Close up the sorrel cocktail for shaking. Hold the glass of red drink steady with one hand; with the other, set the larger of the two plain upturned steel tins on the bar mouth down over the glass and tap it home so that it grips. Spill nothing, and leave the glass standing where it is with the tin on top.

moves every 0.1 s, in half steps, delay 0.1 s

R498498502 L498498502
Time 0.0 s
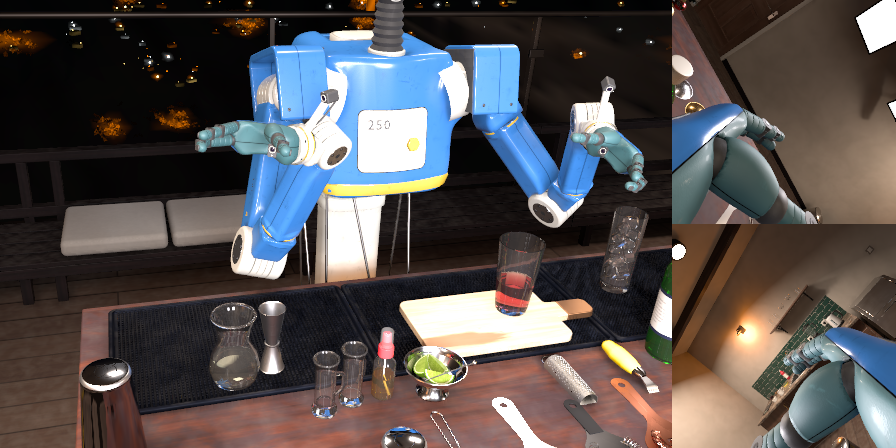C526 R470593490494483402401492507096t515488623i521606624m504606625e468676563 L615606527436487424432464564096t515512623i521394624m504394625e635670630

R488504495504498500500 L500508506500502496500
R473512482510494501500 L501524514503506490500
R453526462520490502500 L504550526505510482500
R434540447530486502500e451494508 L503570536508514475500
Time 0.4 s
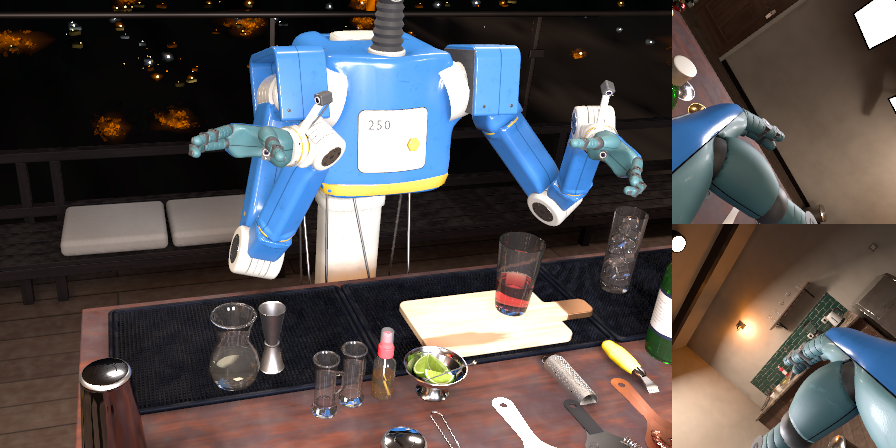C526 R467595487497488401400492504096t515488623i521606624m504606625e467676564 L616610528434491426432466565096t515512623i521394624m504394625e635670632

R422550440536482503500e437490511 L504586546508514471500
R418554442536480505500e433488511 L504590550506514468500
R418556444536480505500e435486513 L504588554504512470500
R418558448536480505500e435482513 L504586556504512470500
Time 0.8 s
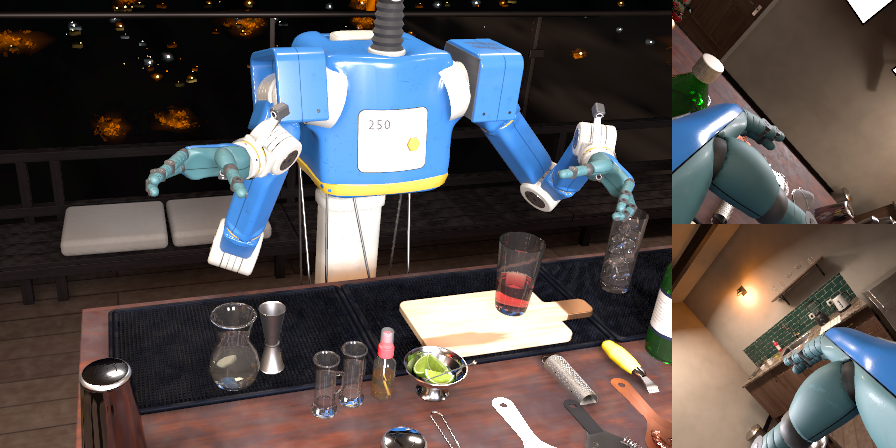C526 R454606475508511401401490491096t515488623i521606624m504606625e456675566 L617627537427508432433476570096t515512623i521394624m504394625e635670651

R419560454536480503500e435478515 L503584560504508472500
R421566462536482503500e437478517 L503582564502506472500
R422570470536482503500 L501580566500504474500
R421576478538480501500 L501580568500502476500
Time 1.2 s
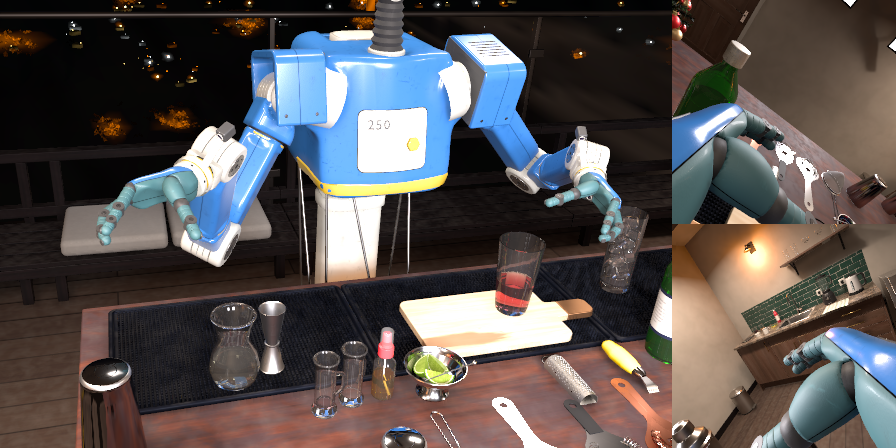C526 R439620466520534408403492475096t515488623i521606624m504606625e444671569 L617645549427523436433487573096t515512623i521394624m504394625e630667671

R427582482536482501500 L495582564500500478500
R433588481534484503500 L488586555502500478500
R450584476528486502500e469484512 L479580535502502480500
R468572471522490502500e480486502 L473568512501502486500
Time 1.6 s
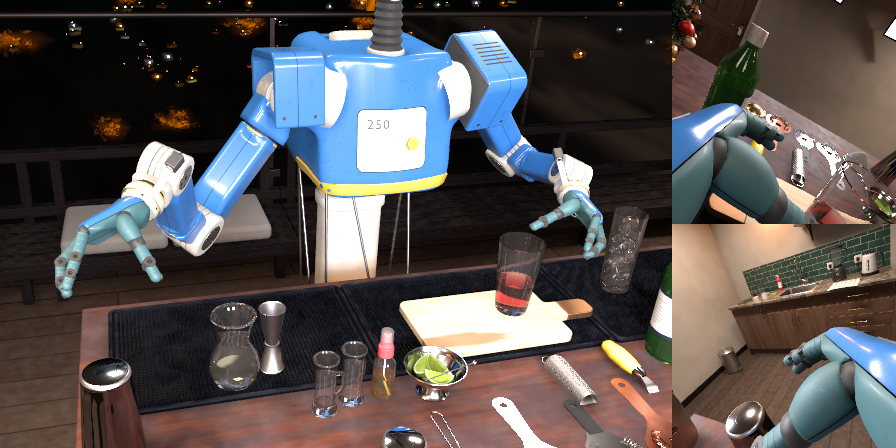C526 R425637463530555422407498463096t515488623i521606624m504606625e434667573 L616662560431534436432497573096t515512623i521394624m504394625e620663688

R490550473512494501500 L474546496
R501528482 L483524493500500498500
R505510492 L492508495
hold
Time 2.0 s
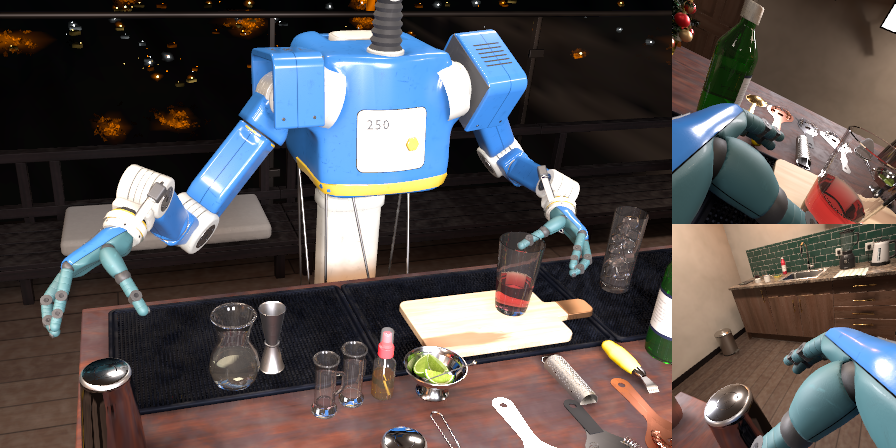C526 R423647458533560428409501459096t515488623i521606624m504606625e432666573 L612670560432537437432500573096t515512623i521394624m504394625e615664690

hold
hold
L502498502
hold
hold
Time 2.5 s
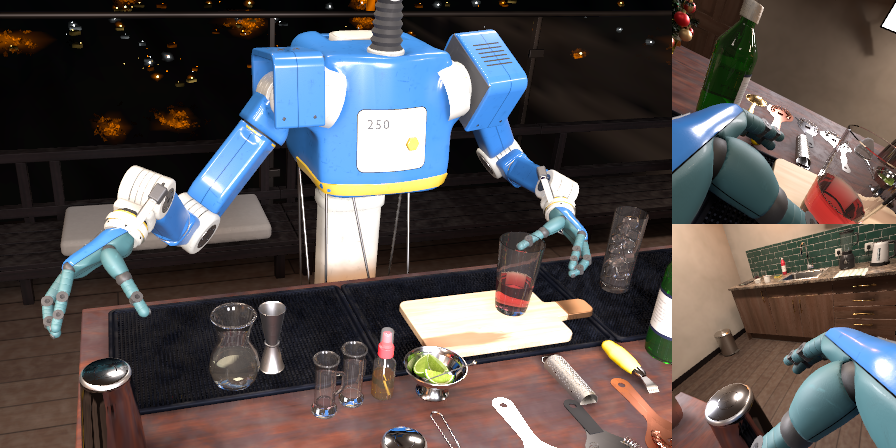C526 R423647458533560427409500459096t515488623i521606624m504606625e432666572 L611670560432537437432500573096t515512623i521394624m504394625e615665689

R500494504 L502496504
R502494506
hold
hold
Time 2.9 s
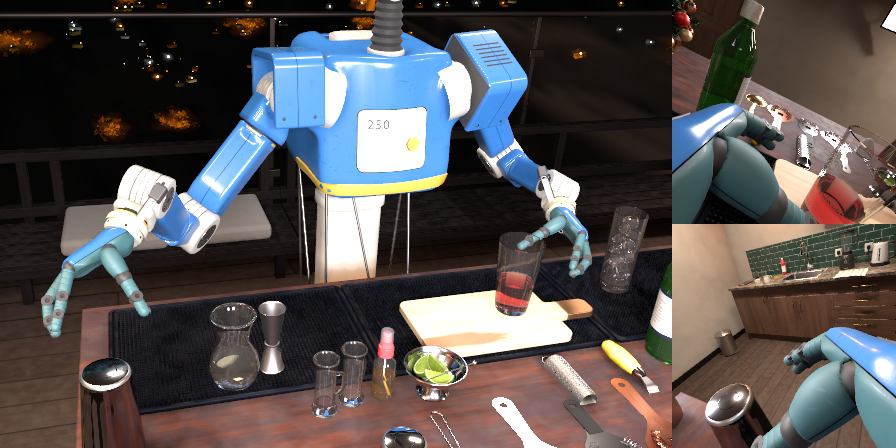C526 R423647458533560427409500459096t515488623i521606624m504606625e432666573 L612670560432537437432500573096t515512623i521394624m504394625e615665690

R500496502
hold
R500498500t500505501i500495501m500495500 L498500502
R505510486500500502500 L485504491
R511524467t500505501i500495501m500495500 L467512479t500496501i500505501m500505500
R516542447t500505501i500497501m500499500 L449522464
R519552433t500513502i500492501m500497500 L437528453500500498500t500496501i500505501m500505500
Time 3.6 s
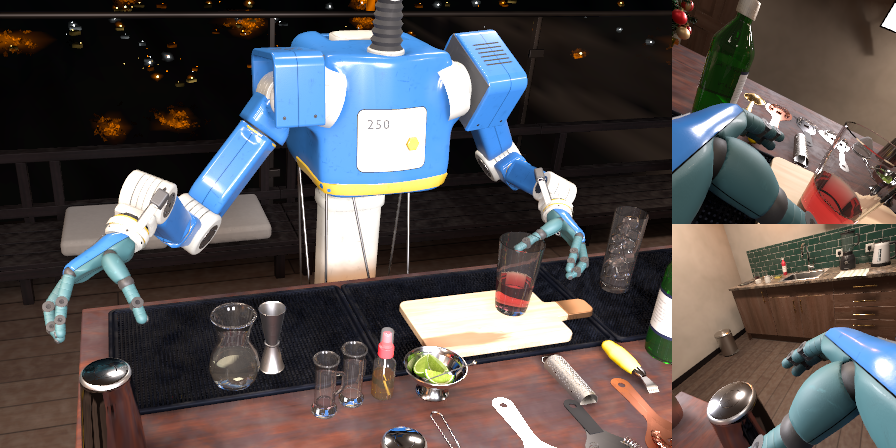C526 R424649455532561427409500459093t515493624i521600625m504601625e434666571 L609671558432537437432500573096t515511623i521396625m504395625e613668687

R523554436t500505501i500498500m500498500 L440528451t500495501i500503501m500501500
R522544446t500509501i500495501m500496500 L449522458t500487502i500507501m500503500
R517528465t500498499i500499499m500495500 L464516471t500495500i500504500m500510500
R511516481t500498499i500499499m500495500 L477510484t500498499i500502499m500505500
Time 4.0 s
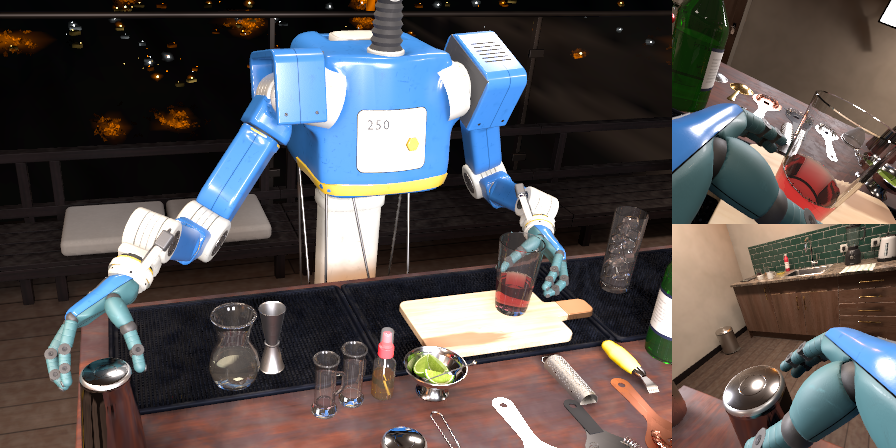C526 R428660443533561428409500459081t515502626i521595626m504599625e440666564 L598677549432538437432500573087t515503625i521403626m504399625e603677678

R507504492t500498499i500500499m500495500 L490504495t500501499i500501499m500505500
Rt500501499i500498499m500496500 Lt500497500i500503500m500503500
Rt500501500i500499500m500499500 Li500502500m500502500
R502496504t500510501i500493501m500496500 Lt500487501i500508501m500504500
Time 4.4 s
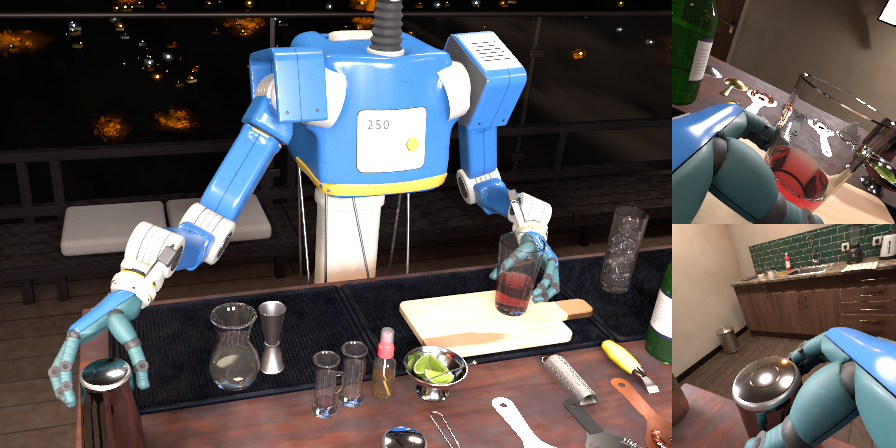C526 R429662439532561427409500459076t515501625i521593625m504592625e442666562 L594679546432538437432501573078t515500625i521407625m504407625e600679675

Rt500504500i500494500m500495500 Lt500491500i500509500m500510500
Rt500509499i500489500m500489500 Lt500492499i500510499m500511500
Rt500504500i500498500m500498500 Lt500506499i500496499m500505500
Rt501517500i500492501m500497500 Lt500493500i500502500m500501499
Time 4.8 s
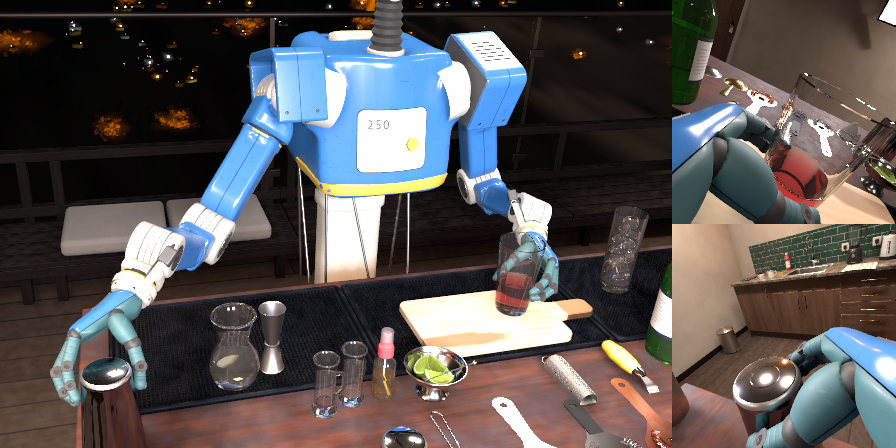C526 R429662440532561427409500459068t515505625i521587626m504588625e442666562 L594679546432538437432500573065t515494625i521413626m504414625e600679675

Rt501529498i499486500m500494499 L500496504t501479499i500509500m500503499
Ri499484499 Lt502468497i499518500m500507499
Rt501529496i499481498m500489498 Lt502472497m500509499
Lt502471495i500520498m500513498
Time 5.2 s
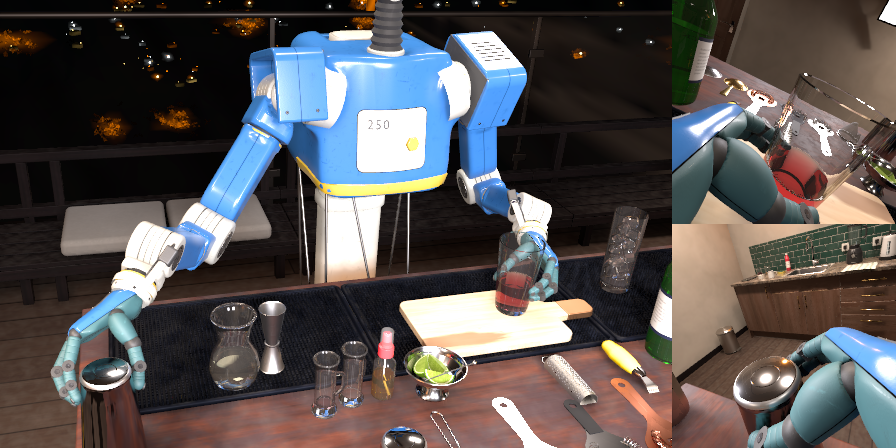C526 R429662440532561427409500459066t515507625i521587626m504588625e442666562 L594679546432538437432500573063t515492625i521413626m504414625e600679675

hold
hold
Lm500511498
hold
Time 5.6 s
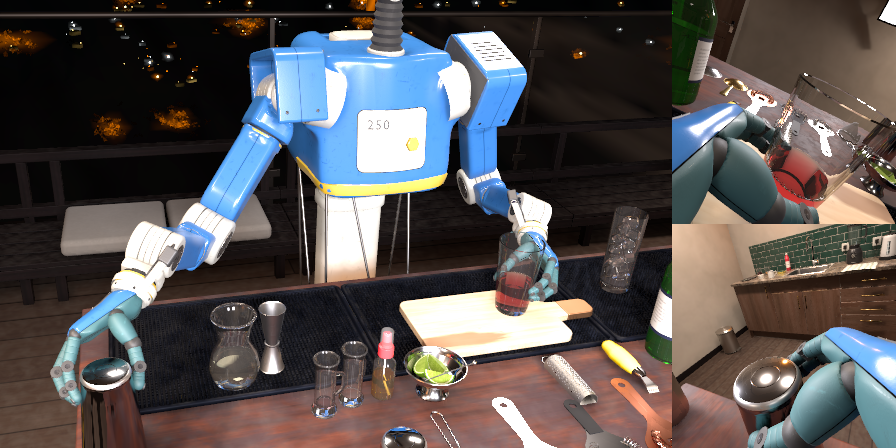C526 R429662440532561427409500459066t515507625i521587626m504588625e442666562 L594679546432538437432500573062t515492624i521414626m504415625e600679675

hold
L502496504
hold
hold
